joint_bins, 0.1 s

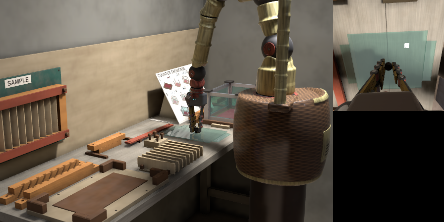R joints 20 16 57 92 0 14 76, 445 -149 892, 1 0 -100, -99 10 -1, 22. Torso joints 391. Base. Camera -380 1958 1556, 41 -88 -25, -91 -42 -1

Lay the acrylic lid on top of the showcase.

128 121 125 132 128 133 123 1 128 128 128 128
